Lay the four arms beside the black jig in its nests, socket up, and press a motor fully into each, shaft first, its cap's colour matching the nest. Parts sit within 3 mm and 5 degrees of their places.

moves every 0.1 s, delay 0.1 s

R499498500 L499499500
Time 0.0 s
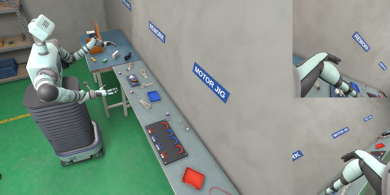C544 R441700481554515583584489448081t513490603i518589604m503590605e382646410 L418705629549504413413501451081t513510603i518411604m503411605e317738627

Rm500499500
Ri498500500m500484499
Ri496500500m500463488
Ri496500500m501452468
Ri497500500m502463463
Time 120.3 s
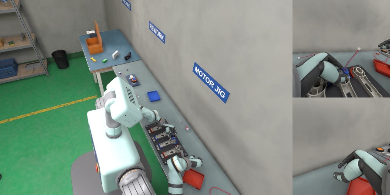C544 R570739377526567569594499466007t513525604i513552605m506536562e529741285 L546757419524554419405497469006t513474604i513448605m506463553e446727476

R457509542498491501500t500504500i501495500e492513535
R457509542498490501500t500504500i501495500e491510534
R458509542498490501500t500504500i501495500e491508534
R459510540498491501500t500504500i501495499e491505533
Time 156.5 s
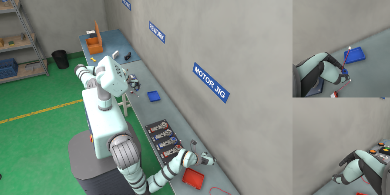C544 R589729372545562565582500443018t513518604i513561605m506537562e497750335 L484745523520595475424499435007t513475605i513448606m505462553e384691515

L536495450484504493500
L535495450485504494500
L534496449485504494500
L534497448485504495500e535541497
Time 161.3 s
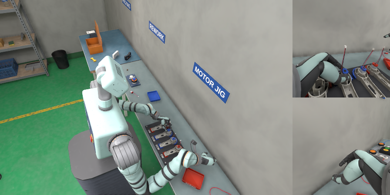C544 R589729372545562565582500443018t513518604i513561605m506537562e497750335 L540757435531558425407502463007t515475605i513448606m505463554e437746488

L499502500500502501500t498486496i502515495
Lt498485495i502516494
hold
hold
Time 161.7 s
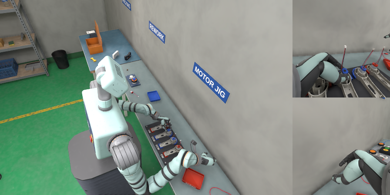C544 R589729372545562565582500443018t513518604i513561605m506537562e497750335 L540757435530558424407501464007t514474604i513448606m505463553e438746489

hold
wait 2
L499499500500501498500
L498497500501502496500
L498497500501502497500
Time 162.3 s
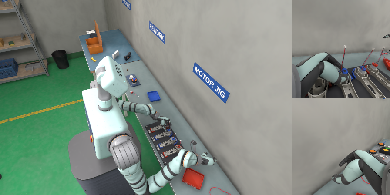C544 R589729372545562565582500443018t513518604i513561605m506537562e497750335 L540757435530558424406503465007t514474604i513448606m505463553e437745489

Lt498488496i502514495
L499498500502501500500t498486496i503515495
L499498500504501501500t498488496i502514495
L499497499506499503500t498489497i502512497
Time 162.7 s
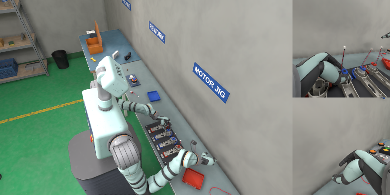C544 R589729372545562565582500443018t513518604i513561605m506537562e497750335 L539757435530559425406506467007t513475604i513448606m505463553e437745490

L500497499507497504500t498486496i502513496
L500498499508501503500t499491497i502509497
L500498499508504503500t499492498i502508498
L500499499507500503500t499491497i502510497
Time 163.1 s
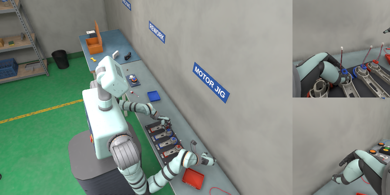C544 R589729372545562565582500443018t513518604i513561605m506537562e497750335 L540757435528567431406505467007t513475604i513448606m505463553e440745489

L499499499506496502500t499492498i501508498
L499499499505499502500m500500501
L500499499504504502500
L499501500503502501500
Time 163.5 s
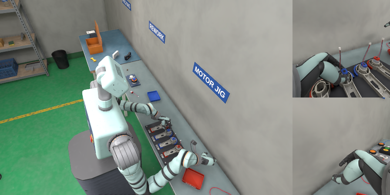C544 R589729372545562565582500443018t513518604i513561605m506537562e497750335 L540757435525574438406504467007t513475604i513448606m505463553e443745487

L499501500502498500500m500500501
L499501500502498501500t499490497i501510497
L499501500501500501500t499489497i501511497m500500499
Lt499488496i501513496
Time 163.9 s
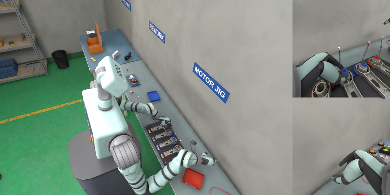C544 R589729372545562565582500443018t513518604i513561605m506537562e497750335 L540757435524577441406504467007t513475604i513448606m505463554e444745487

Lt500487496i502514495
Lt500485496i502515495
L499501500t500485495i503516494
hold
